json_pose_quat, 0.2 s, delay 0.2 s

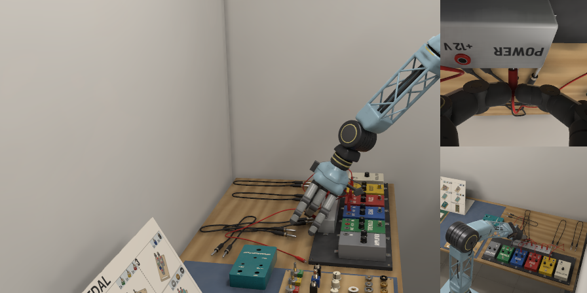R 672 -22 63, 50 13 -86, -16 99 6, 3, tips 0 -15 158, 30 94 176, 0 11 160, -30 95 176. Base. Camera 241 1500 722, 41 -87 -27, -91 -41 -5
{"arm": {"position": [0.672, -0.022, 0.063], "rotation": [0.261, -0.069, 0.962, 0.049], "gripper": 0.003, "thumb": [0.000, -0.015, 0.158], "index": [0.030, 0.094, 0.176], "middle": [0.000, 0.011, 0.160], "ring": [-0.030, 0.095, 0.176]}, "base": [0.000, 0.000, 0.000]}

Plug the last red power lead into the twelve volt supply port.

{"arm": {"position": [0.664, -0.023, 0.071], "rotation": [0.252, -0.069, 0.964, 0.050], "gripper": 0.000, "thumb": [0.000, -0.012, 0.156], "index": [0.030, 0.095, 0.176], "middle": [0.000, 0.007, 0.158], "ring": [-0.030, 0.094, 0.176]}}
